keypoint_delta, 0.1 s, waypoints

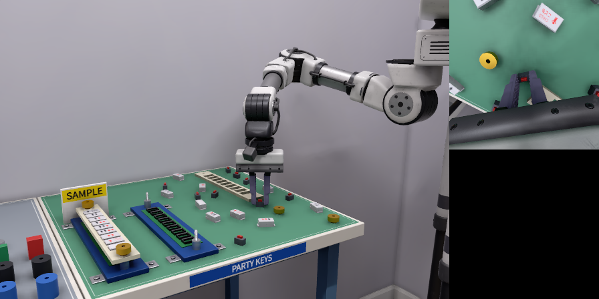R 84 347 977, 2 100 -1, -99 2 12, 19. Base. Camera 1186, 0 22 98, 100 1 0

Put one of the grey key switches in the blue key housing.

R500500499493499502508499500 B500500500
